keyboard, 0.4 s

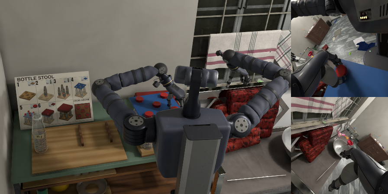R 558 951 1704, 0 100 0, 86 0 51, 96, tips 15 -12 123, 21 106 124, 4 106 125, -12 107 122, -28 104 102. L 207 1003 1499, 0 100 1, -92 0 39, 34, tips 15 -21 124, 24 -69 125, 6 -70 125, -10 -43 56, -22 -42 51. Base. Camera 1255, 3 53 85, 100 -5 0

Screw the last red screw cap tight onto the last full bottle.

L> e42 x14 thumb -2 0 0
